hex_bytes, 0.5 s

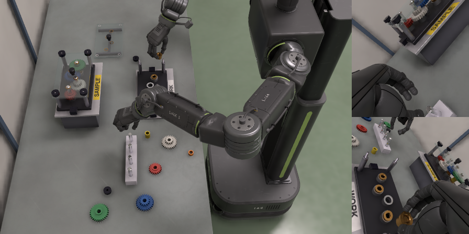R -60 1038 1073, 1 100 1, -76 1 -66, 17, tips 12 26 104, 20 55 105, 5 55 105, -9 34 48, -18 34 43. L -154 1058 751, 0 100 0, 99 0 -12, 22, tips 13 -22 104, 20 -57 105, 5 -57 105, -8 -34 56, -18 -33 50. Base. Camera 1173, 0 80 60, 100 0 0

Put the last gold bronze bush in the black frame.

914A8FAAE8137FA94EF848008008008008008008008008007FD8107F17FC80C8027F6802805800800800B80800800800800800800800800800800800800800800800800800800
